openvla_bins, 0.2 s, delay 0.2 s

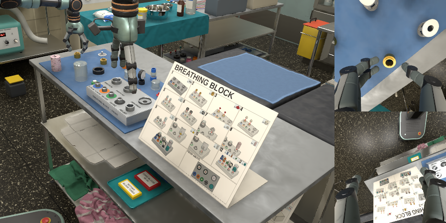R -103 -93 877, -6 86 51, -34 -50 80, 126, tips 0 -75 146, 12 74 147, -12 74 147. L -468 -321 1837, -6 86 51, -99 -12 8, 49, tips 0 34 146, 12 -32 147, -12 -32 147. Base. Camera 736, 6 -86 -51

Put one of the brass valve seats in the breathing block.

128 128 128 128 128 128 255 128 128 128 128 128 128 128 128 128 128 135 132 128 128 128 68 128 126 128 128 130 128 128 130 128 128 128 128
